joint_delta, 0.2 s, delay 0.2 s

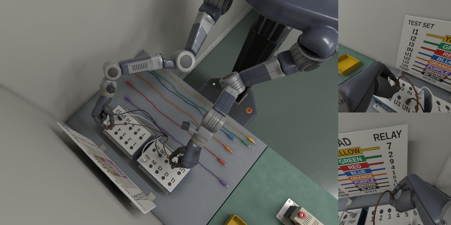R joints -6 74 51 44 -9 -66 4, 778 -212 198, 25 63 -73, 93 -37 0, 1, tips 15 35 124, 16 57 125, 7 45 62, -11 44 55, -22 42 50. L joints -38 57 42 78 -31 -66 48, 701 82 197, 47 -49 -73, -72 -69 -1, 0, tips 16 -37 124, 16 -58 126, 7 -45 62, -10 -43 55, -22 -42 51. Torso joints 614. Base. Camera 765 182 1082, -22 -26 -94, -68 73 -5

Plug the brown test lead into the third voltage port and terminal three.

R480481500502500518511499t503512496i502488495m500500501r500499501l501500501 L497494500464492530527500t501485495i502516494m500501501r500500500l501501501 B500500500
